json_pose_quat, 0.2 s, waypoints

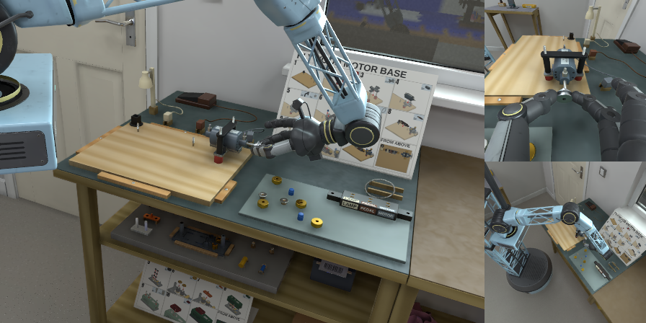R 673 235 65, -64 62 -46, 69 72 0, 22, tips 0 -26 175, 30 91 178, 0 20 178, -30 91 178. Base. Camera 207 -774 615, 33 81 -48, 94 -33 8
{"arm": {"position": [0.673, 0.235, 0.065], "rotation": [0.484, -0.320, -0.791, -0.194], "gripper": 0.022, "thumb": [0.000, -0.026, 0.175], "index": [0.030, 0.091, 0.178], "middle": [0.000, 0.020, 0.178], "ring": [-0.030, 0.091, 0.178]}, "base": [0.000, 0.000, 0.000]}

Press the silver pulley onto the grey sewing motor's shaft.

{"arm": {"position": [0.667, 0.242, 0.064], "rotation": [0.483, -0.322, -0.791, -0.196], "gripper": 0.007, "thumb": [0.000, -0.013, 0.171], "index": [0.030, 0.093, 0.177], "middle": [0.000, -0.002, 0.169], "ring": [-0.030, 0.093, 0.177]}}
